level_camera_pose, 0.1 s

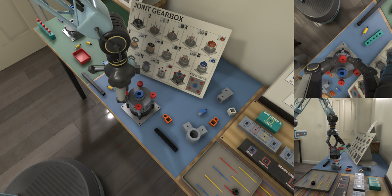R -97 624 403, 0 100 -1, 4 1 100, 22, tips 0 -24 176, 30 125 157, 0 21 178, -30 125 157. Camera 746, -2 86 52, 100 2 0
R476656351500600499504501600022t500500500i500500500m500500500r500500500

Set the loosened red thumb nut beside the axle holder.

R476656351500600499504501600017t500502499i500498502m500496498r500498502
